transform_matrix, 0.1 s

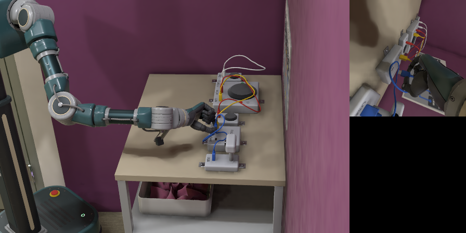R 337 -748 883, 55 -71 -43, 79 61 -1, 6, tips 19 32 106, 19 61 108, 7 45 63, -10 43 55, -22 43 50. Base. Camera -860 -1865 1981, 56 63 -54, 72 -70 -6
matrix: -0.273 0.789 0.551 0.337 0.334 0.615 -0.715 -0.748 -0.902 -0.011 -0.431 0.883; gripper: 0.006; thumb: 0.019 0.032 0.106; index: 0.019 0.061 0.108; middle: 0.007 0.045 0.063; ring: -0.010 0.043 0.055; little: -0.022 0.043 0.050
base: 0.000 0.000 0.000

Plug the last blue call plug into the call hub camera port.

matrix: -0.261 0.791 0.553 0.336 0.341 0.611 -0.714 -0.748 -0.903 0.002 -0.429 0.882; gripper: 0.000; thumb: 0.018 0.042 0.101; index: 0.020 0.051 0.103; middle: 0.007 0.045 0.062; ring: -0.010 0.043 0.056
